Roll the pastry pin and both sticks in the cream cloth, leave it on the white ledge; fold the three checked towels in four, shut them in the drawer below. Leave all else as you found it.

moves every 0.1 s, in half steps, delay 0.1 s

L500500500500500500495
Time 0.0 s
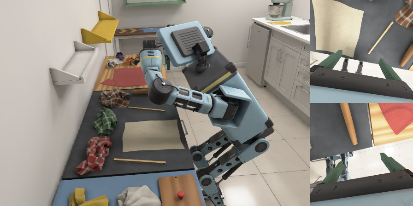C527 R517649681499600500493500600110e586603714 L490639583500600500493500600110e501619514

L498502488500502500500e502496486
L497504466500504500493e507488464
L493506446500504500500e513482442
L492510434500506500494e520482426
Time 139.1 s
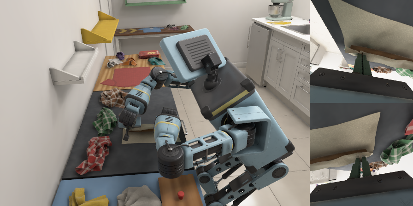C527 R461685542495571570400500493007e498624568 L508685546495571570400500493002e509649429

hold
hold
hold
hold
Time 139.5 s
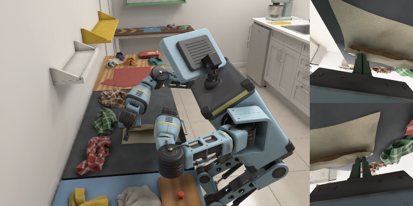C527 R461685542495571570400500493007e498624568 L508685546495571570400500493002e509649429

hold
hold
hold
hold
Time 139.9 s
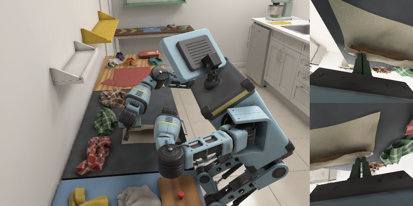C527 R461685542495571570400500493007e498624568 L508685546495571570400500493002e509649429

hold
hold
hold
R500502500 L500502498
R500506498 L500504494
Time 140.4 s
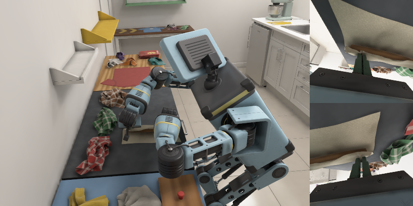C527 R461685542495571570400500493007e498624568 L508685545495571570400500493002e509649429

R500510496 L502508494
R500510496 L502510496
R500510498502502500500 L500512496
R500510498 L500512496
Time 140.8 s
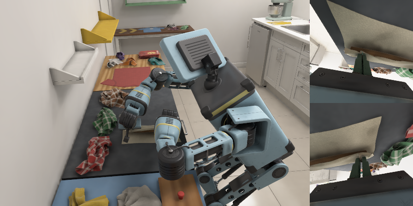C527 R461687541496571571400500493007e498626567 L508687544495571570400500493002e510650428

R500512498 L500510498
L500506500
R500502500
hold
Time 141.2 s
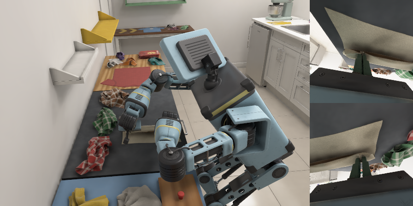C527 R461689541496570571400500494007e498627566 L508689544495571571400500493002e510651427

hold
L498502498500500500507
L500502496500500500511
L500502494
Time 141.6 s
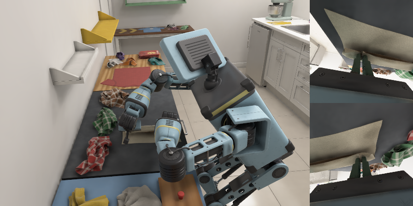C527 R461689541496570571400500494007e498627566 L508689544495571571400500493013e510651427

L500502492500500500505
L500504490
L502502490
L502500490e506494488
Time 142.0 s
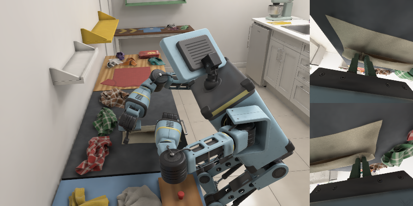C527 R461689541496570571400500494007e498627566 L508689542495571571400500493018e511652425

L500498490e506492488
L500496490e506496486
L502496488500500500504e506496488
L500494488
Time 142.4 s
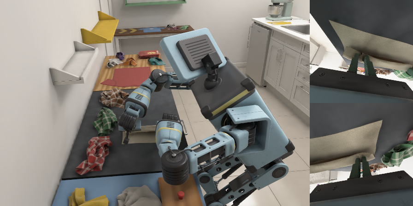C527 R461689541496570571400500494007e498627566 L509689539495571571400500493021e513651422

L500494490
L500492492
L500494492
L500494494
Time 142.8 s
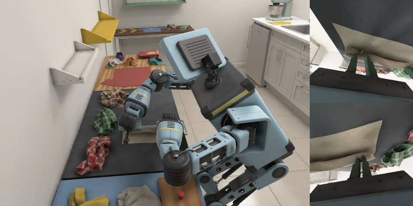C527 R461689541496570571400500494007e498627566 L509687537495571571400500493022e514650420

L500496496500500500503
hold
hold
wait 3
R500500500500500502496
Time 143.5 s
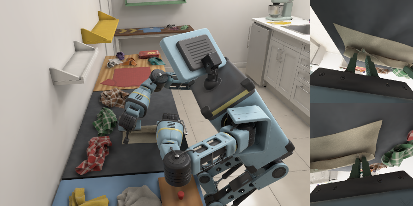C527 R461689541496570571400500494007e498627566 L509687537495571571400500493025e514649420

hold
R500500498500500500510
hold
hold
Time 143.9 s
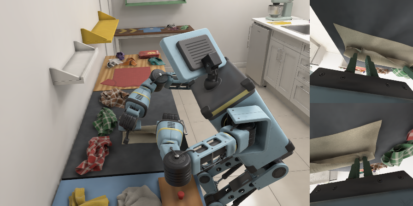C527 R461689541495570571400500494012e498627566 L509687537495571571400500493025e514649420

hold
R500500500498498500505
R500500498494498500500
R500500498490500500504
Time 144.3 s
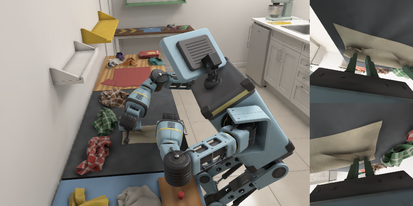C527 R461689540495572569400500493017e498626567 L509687537495571571400500493025e514649420

R500502498488500500500
R498502496488500500500
R500500494488500500500e500488512
R500496492486500498504
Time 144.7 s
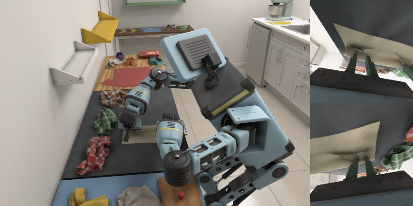C527 R461689539495578563400499493021e497625571 L509687537495571571400500493025e514649420

R500492492484500498500
R500490492484500500500
R500488494486500500500
R500486494488500498500
